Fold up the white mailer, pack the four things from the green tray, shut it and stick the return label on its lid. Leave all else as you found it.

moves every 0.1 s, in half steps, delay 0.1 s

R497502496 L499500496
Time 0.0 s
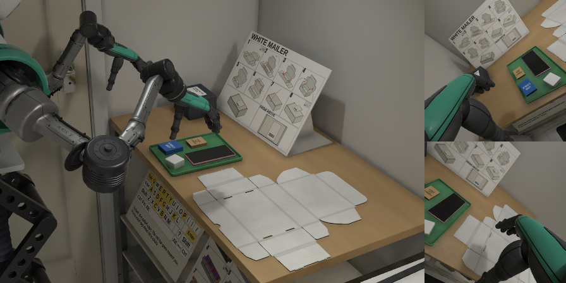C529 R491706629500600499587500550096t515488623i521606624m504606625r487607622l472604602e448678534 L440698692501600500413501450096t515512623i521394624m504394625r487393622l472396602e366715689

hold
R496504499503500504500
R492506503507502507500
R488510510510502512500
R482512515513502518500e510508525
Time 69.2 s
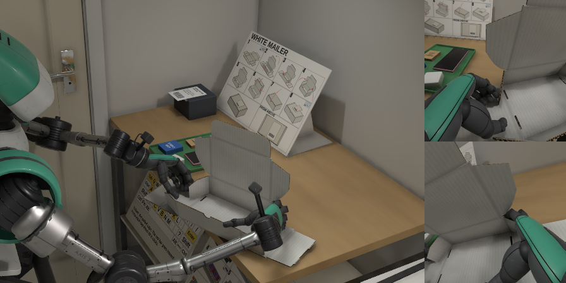C529 R527745587444551565578506562096t517463606i522629607m504631608r487631605l470624584e457741522 L483746619551576460438500421039t515480624i521426626m504426625r488426622l473423609e384736676

Ri500500501r500500499 Li500503500
Rt484508505i500500501 Li500502500
R499526508505500493500t484509505i499499501
hold
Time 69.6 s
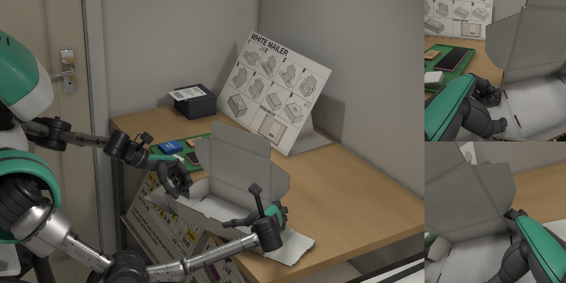C529 R527745587444551565578506563096t518463605i522630607m504631608r487630604l470624584e457741522 L483746619551576460438500421038t515480624i521427626m504426625r488426622l473423609e384736676

hold
R497524509 L518504489503498504500t500505500i500496500m500495500r500495500l500496500
Rl500501500 L535504480505498507500i500495499
L543504477508498509500i501494499
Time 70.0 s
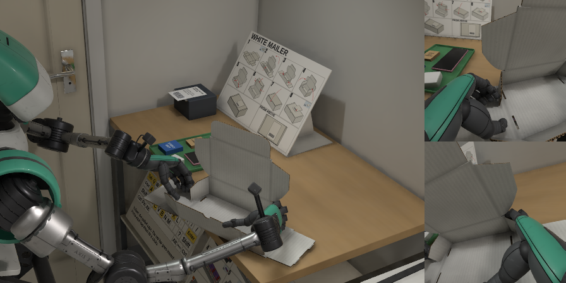C529 R527745587444552564578506563096t518463605i521630607m504631608r487631604l470624584e457741522 L485746618550578462439500421043t515483624i521426626m504424625r488423622l473421609e386736675

L540504475512498510500i501495500
Rl500500499 L540504475514498512500
Rt483510506 L538506475516498513500i500497500
Rl499500500 L526516484516500513500i500498500
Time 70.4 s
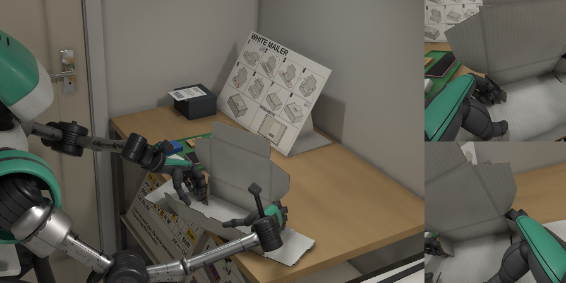C529 R527745587444552564578506563096t519463605i521630607m504631608r487631604l469624584e457741522 L493746613544585470440502420049t515485624i521420625m504421625r488421622l473419609e399735667

Rl500499502 L511528494516500511500i500499500e526486484
L504536499516498511500e518490489
L504534499514498510500
Rl501501499 L504528499509500507500
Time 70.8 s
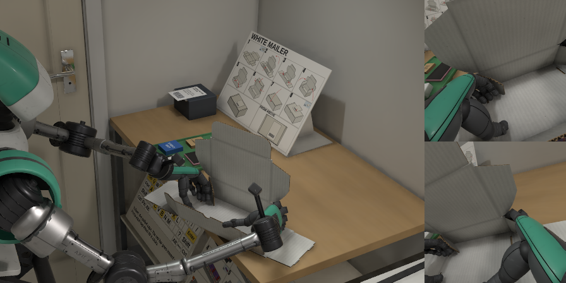C529 R527745587443552564578507563096t519463606i520631606m504631608r487631604l469624585e457741522 L495751611536592483441508420049t515485624i521420625m504421625r489422621l473419609e407731661

Ri502497502 Li500501500r498499501
R502522510l500501498 Lr498499501
R504522512m500499500
R506522513t483510506i502496503 Li500501500r498499501
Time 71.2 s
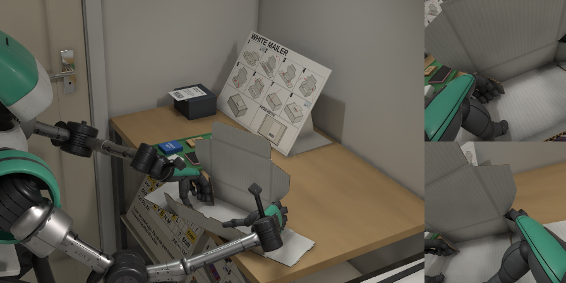C529 R527745587443552564577507563096t519463606i520630606m504631608r487631604l469625584e457741522 L495751611535592484440509420049t516485624i521420625m504421625r488421621l473419609e407731661

R508522513l500501499 Lt499500501
R508520513i503498502 Lt499501501r498499501
R508520513i503499501l500502497 L503524504r497499501
hold
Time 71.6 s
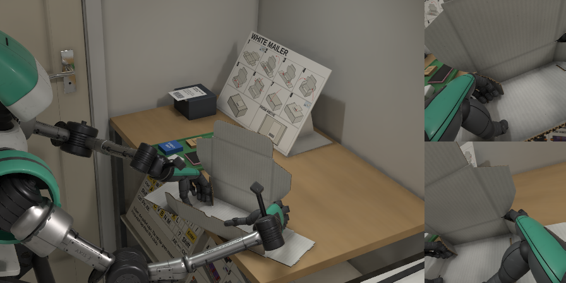C529 R528745588444552565578507562096t520463606i520628608m504630608r487631604l469625583e458740523 L495751611535592484440509421048t515484625i521421625m504421625r488421621l473419609e407731661

Ri503500500l500501498
Rl500502497 Lr498498501
Ri504501499 Lt499502500
Rl499503496
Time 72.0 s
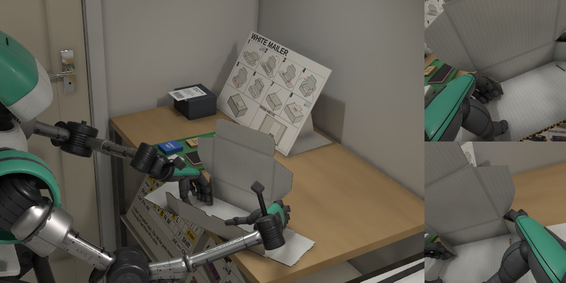C529 R529745588444552565578507562096t520463606i521628608m504630608r487631604l469625584e459740523 L495751611535592484440509421048t515484625i521421625m504421625r488421621l473419609e407731661

R504522510 Lr497498502
R506522509i503501499
R506522509 Lt499502500
R506524511i503501499l501499501 L501524504
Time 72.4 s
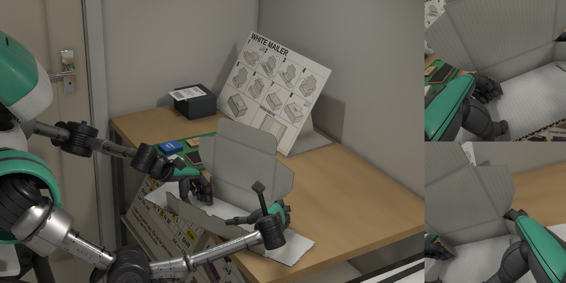C529 R529745589444552565578507562096t521463606i521629607m504630608r487631604l469627580e459739524 L495751611536592485440510421048t515485624i521421625m504421625r488422622l473419609e408731661

Ri503501499l501498503 L503510504t499502500i500500501r497497501
Ri503502499 L499496506494500503500
Rr500500501 L487480520483500495500t500501500r498497500
L471470535473500486500t500499500r501499499
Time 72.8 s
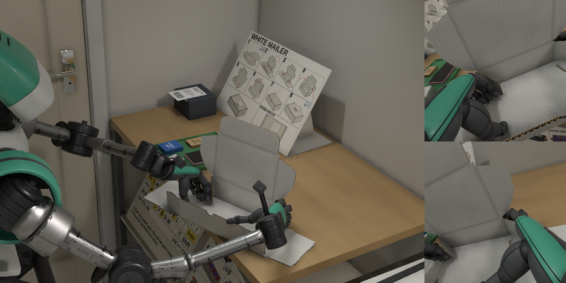C529 R530745590444552565578507562096t522463606i523630606m504630608r488631604l469625583e459739524 L494748612536591480440506420049t514486624i521422626m504421625r485419623l473419609e406732663

Rt480510506i501500500 L456480542473500484500t501499500r502501499
L449494545479500485500i500500499r502502499e421510560
Ri500500501 L445504546486500488500
L442506542490500491500
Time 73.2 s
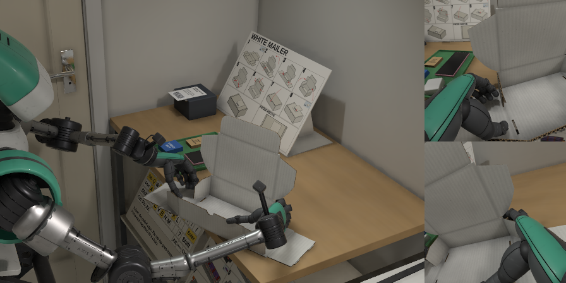C529 R530745590444552565578506562096t522463606i522630606m504630608r488631604l469625583e459739524 L485744620546583467440501420049t515486624i521422626m504421625r487420622l473419609e393734672

L440508526493500493500
L440508506495500495500
Ri501499500 L456508477
L478510453e516512485
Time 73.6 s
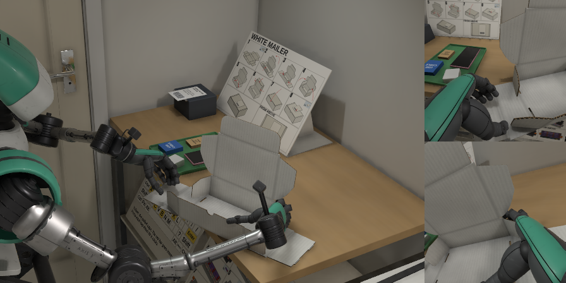C529 R530745590444552565578506562096t522463606i521631607m504630608r488631604l469625583e459739524 L471745623550578463441500419049t515485624i521422625m504421625r487421621l473419609e377735680

Rt480510505 L515510447e546512472
Ri501499500 L546510460
L546508486
Rr499499500 L534506510
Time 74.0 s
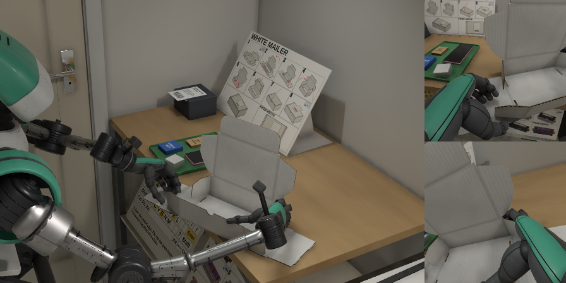C529 R530745590444552565578506562096t522463606i521629607m504630608r488631604l469625583e459739524 L476746614550579463441500420049t515485624i521422625m504421625r487421621l473419609e384738675

L528504520
Ri500500501 L529504517
L532504509
L531504505
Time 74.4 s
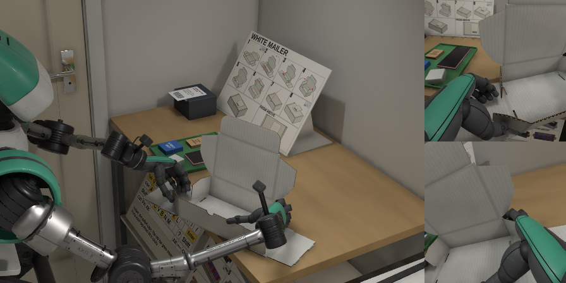C529 R530745590444552565578506562096t522463606i521630607m504630608r487630604l469625583e459739524 L483746618549579463440500420049t515486624i521422625m504421625r487421621l473419609e387737673

L521504503t500499500
Ri501500500
Rr500501500
Rr501501500
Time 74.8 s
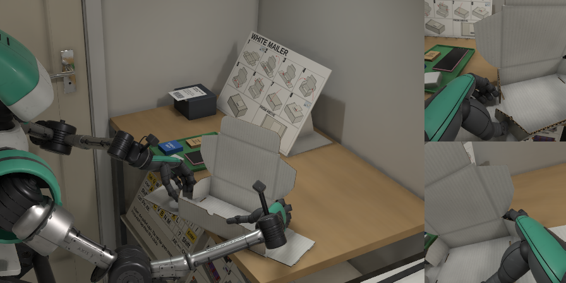C529 R530745590444552565578506562096t522463606i521630607m504630608r487631604l469625583e459739524 L485746618549579463440500420049t515486624i521422625m504421625r487421621l473419609e389737673

hold
L512504496t501498500
L520504488500500502500
L526504485
Ri501499500r500499501 L526504485502500502500t501502500i500496500m500497500r500497500l500497500e528492487
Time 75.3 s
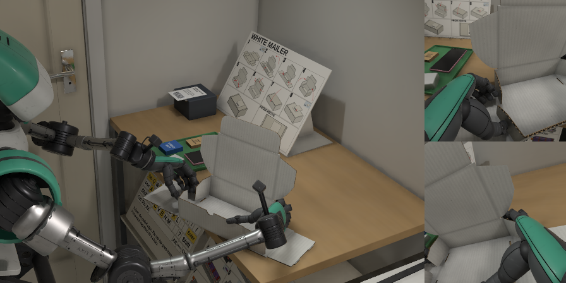C529 R530745590444552565578506562096t522463606i521630607m504630608r488631604l469625583e459739524 L487746616549579463440500420047t514484624i521422625m504421625r487421621l473419609e391737671

Rt480511506 L528504483503500504500t502509500i500489500m500492500r500492500l500491500
L529504481503500504500t502513500i500487500m500491500r500491500l500491500
L529504481503500504500t502513500i500488500
Rr499500500 L524500484503500504500t502510499
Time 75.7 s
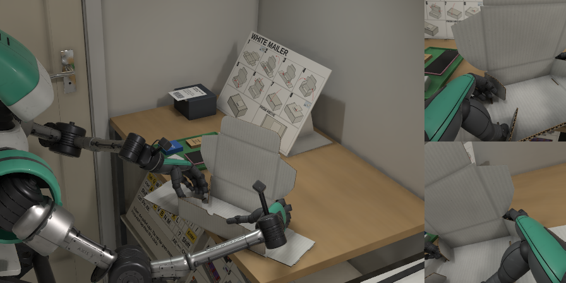C529 R530745590444552565578506562096t522463606i521629607m504630608r488631605l469625583e459739524 L493746612547581465440500420068t514494624i520410625m504412625r487412621l473410609e398736667

L504480497t502506499
L478458514502500502500t501499500i501500500m500503500r500503500l500501500
Ri501500501 L460458525505506505500t500490500i501508500m500505500r500505500l500503500
L451470533508512511500t500489500i500512500m500505500r500505500l500502500e478474540
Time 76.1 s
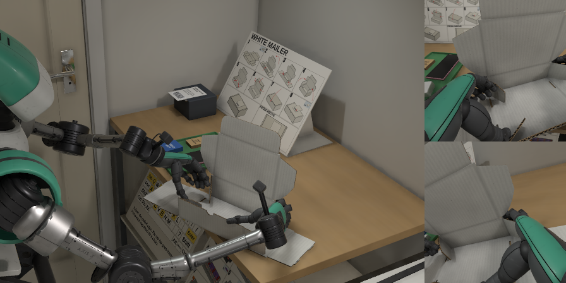C529 R530745590444552565578506562096t522463606i521630607m504630608r487631605l469625583e459739524 L489739614544583466439501421067t515494624i521409625m504414625r487414621l473415610e399733668

L444484532515520518500t500495500i500511500m500505500r500505500l499499499
L442494528524526524500t500496500i500505500m500504500r500504500l499497498
L441504522531528529500t500493500i500503500m500502500l499500498
L444506518534530531500t501477497i500510499m500505499l499501498
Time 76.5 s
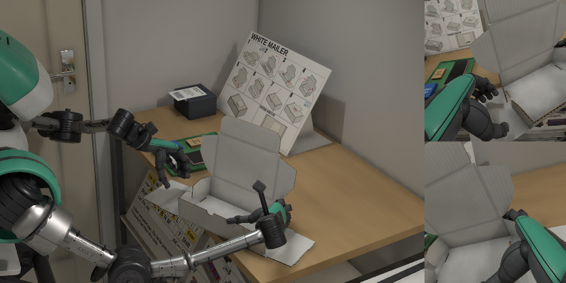C529 R530745590444552565578506562096t522463606i521630607m504630608r487631605l469625583e459739524 L476736620525594475426502433051t515486624i521420625m504419625r487419621l473417611e395727676

L453508512529526528500t500497500i500502500m500501500l499497498
L467508508520520521500t499506500i500498500l499500499
Rr500499499 L485508505510510512500
Lt500506501l500502500
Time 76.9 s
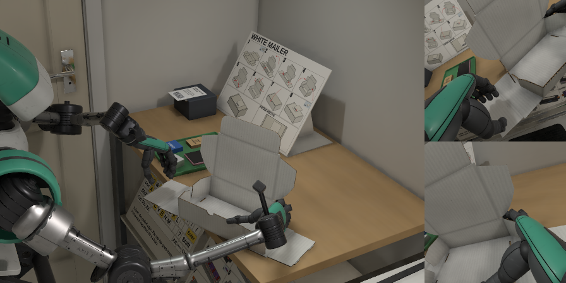C529 R530745590444552565578506562096t522463606i521630607m504630608r487631604l469625583e459739524 L467737622508599488417500444047t515483624i521421625m504421625r487420621l472418609e395724678

L502504502
Rt479511507i502499500
Rr500501501 L502504500502502500500
L498506498511512502500
Ri501500500 L491508497521524507500
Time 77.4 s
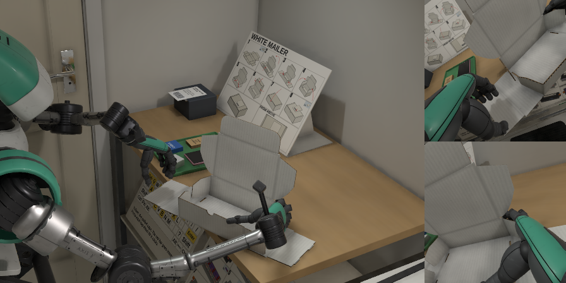C529 R530745590444552565578506562096t522464607i522629607m504630608r487630604l469625583e459739524 L467738622508599489417500445049t515485625i521421625m504421625r487420621l472418609e395723678

Rt479510505 L487510494536538510500
L480514491547548514500e519466505
Rt479509504 L476516488551552514500e521464503
Ri500501500 L473518486551552512500e518470499
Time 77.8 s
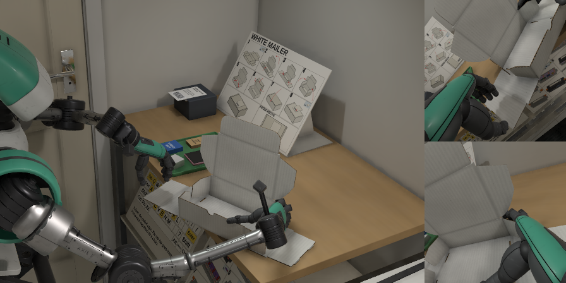C529 R530745590444552565578506562096t522464607i522629607m504630608r487631604l469625583e459739524 L463739622500598518403505474049t515485625i521421625m504421625r487420621l472418609e399717679

Rr501499500 L470524479552552509500e519476495
L463528472553552503500e521480490
Rt479510505 L457536463554550497500e524486486
L455548459554548493500e529492477
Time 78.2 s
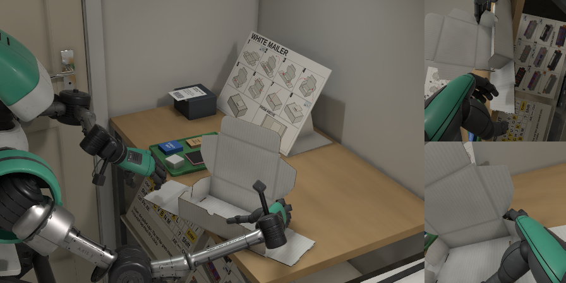C529 R530745590444552565578506562096t522463606i521630607m504630608r488630604l469625583e459739524 L455744618511583554401503515049t515485625i521421625m504421625r487420621l472418609e403713677

L461570462547542490500e528502473
Rt479510505i501499500 L473592470539534489500e524516472
Rr499500500 L489606484527522491500e515526471
L507608493517512493500e510530474
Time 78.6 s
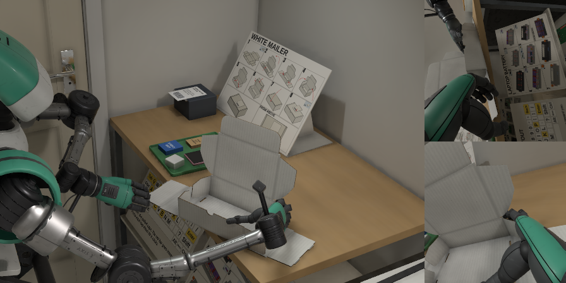C529 R530745590444552565578506562096t521463606i521630607m504630608r488630604l469625583e459739524 L449758611535560572410500543049t515485625i521421625m504421625r487420621l472418609e408716670

L536590506513506494500
L560562518510504496500
L564506522506502497500
L553454515e507460515
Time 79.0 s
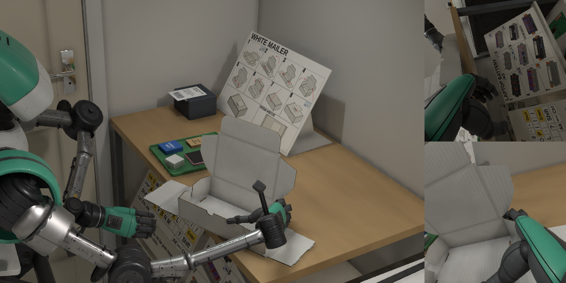C529 R530745590444552565578506562096t521463606i521630607m504630608r487631604l469625583e459739524 L457774613540551576412500547049t515485625i521421625m504421625r487420621l472418609e409718668

Ri501500501r500501500 L532434509500504500500
L515438504498508500500
Ri501499501 L511442502491510497500
L513442508485510496500
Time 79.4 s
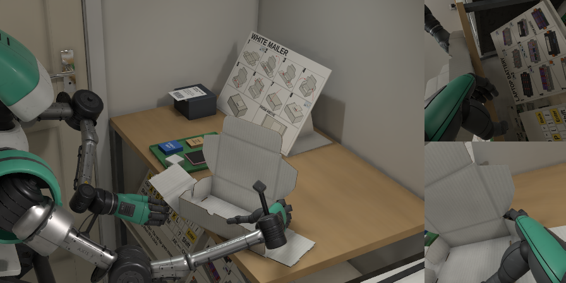C529 R530745589444552565578507562096t522463606i521631606m504630608r487632604l469625583e459739524 L463762614543550575414500550049t515485625i521421625m504421625r487420621l474419609e409711671

Rr500499501 L517444517479510495500l497499500e463458547
Ri502498502 L522448525476508492500e454460550
L525454530476504490500e449470545
Ri503497502r500499500 L530458533478500490500l501500500
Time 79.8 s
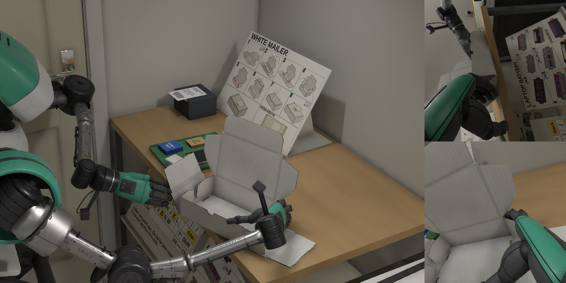C529 R530745589445552565579506561096t521463606i520631606m504630608r487631604l469625583e459739524 L467748618552558563418513556050t515486625i521421625m504421625r488421621l472418609e399702683

Ri503497502 L535460529482498491500l501500500
Ri503497502 L536464520484498490500
R499524504 L524478510
L511496504496500499500
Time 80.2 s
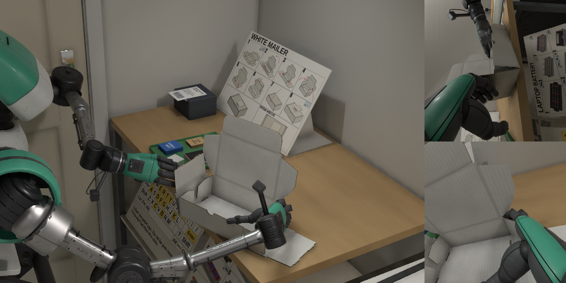C529 R530745590445552565578506562096t522463606i521630607m504630608r487631604l469625583e459739524 L473739623556562555419525553049t515486625i521421625m504421625r487420621l473418609e394700687

hold
hold
Rt478510505i502498502r501500501 L515498504498502498500
L529490503493504495500
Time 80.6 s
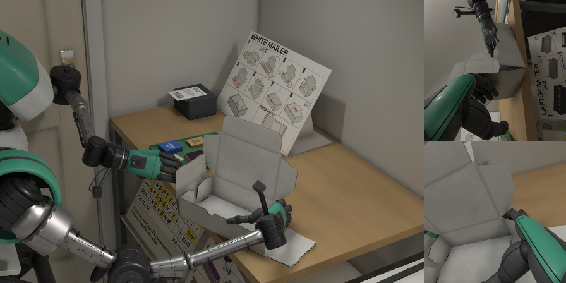C529 R530745590445552565578506562096t521463606i521630607m504630608r487631604l469625583e459739524 L474739623556562554420526553049t515486625i521421625m504421625r487420621l473418609e393700687

L543484503489506494500m500499501
L555482499487508494500e502484502
L561486490487510496500
Rr499499500 L561494479488510498500
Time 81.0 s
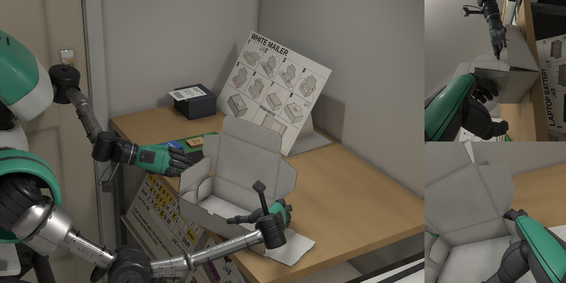C529 R530745590445552565578506562096t521463606i521630607m504630608r488631605l469625583e459739524 L484735622562564546424534555049t515486625i521421625m504420626r487420621l473418609e394698687

L559514476492508499500m500500499
L553532477496504501500i500493501
Rt478511505r500500499 L538546485498504512500i501491501
L524550496498506525500i501493501
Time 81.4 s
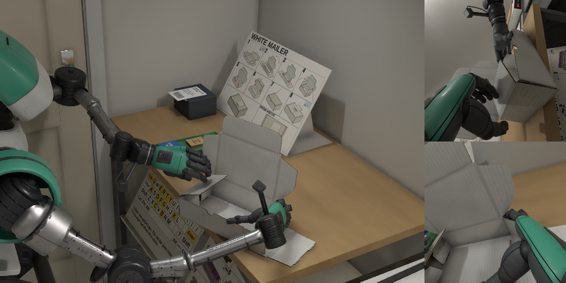C529 R530745590444552565578507562096t521463606i521630607m504630608r487630605l469625583e459739524 L495738617563566540426537556049t515486625i520422625m504420625r487420621l473418609e400700682

L515548504497506531500
Rt478511506i502498501r500501500 L511548506499506531500t500497500i501498500m500502500r500503500l500504500e513478492
L506534509501504518500t500495500i501499500m500505500r500505500l500506500e508480497
L500516512503502508500t500495500i500499500l500506500e498488502
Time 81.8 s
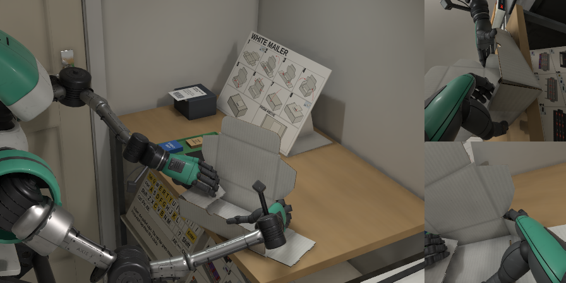C529 R530745589445552565579507562096t521463606i521629608m504630608r488630604l469625583e459739524 L497746618551578537423523559052t515485625i521415626m504421625r487420621l473419609e403698681

L498510514t500495500m500499500r500505500l500506500
Ri502499500 L498506514504500501500t500496500r500505500l500506500
Ri502500500 L498508514504500501500t500496500i500499500r500505500l500505500
L498508512504500501500t500496500i500499500r500505500l500505500
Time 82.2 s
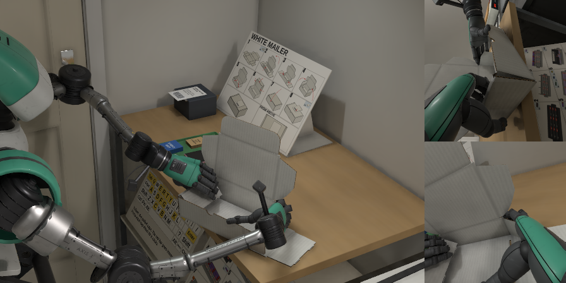C529 R530745589444552565578507562096t521463606i521629607m504630608r488631604l469625583e459739524 L496748620549578539423519561047t515479625i521413626m504420625r487427621l473427609e402697681

Ri501500500 L499506508504500499500t500495500m500501500r500499500l500505500
Lt500495500i500499500m500501500l500505500
Rt478510505i501500500 L501504504502498498500t500495500l500504500
L501504504504498497500t500495500i500499500m500501500l500504500
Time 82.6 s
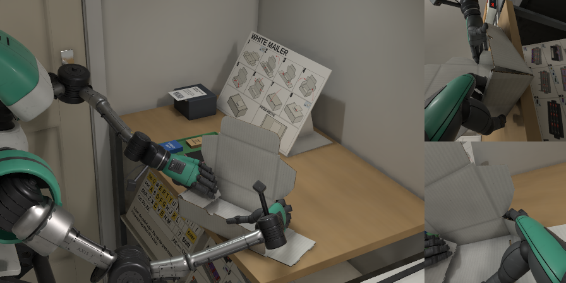C529 R530745589444552565578507562096t521463606i521629607m504630608r488631604l469625583e459739524 L496748621550577540423518561042t516473625i521412626m504419625r487426622l473434609e401697682

L502504502t499496500m500501500l500504500
Ri501501501 L502502500504500499500t499496500m500501500l500504500
L502502502504498497500t500496500i500499500m500501500l500504500
L502504502504498497500t500496500m500501500l499504500
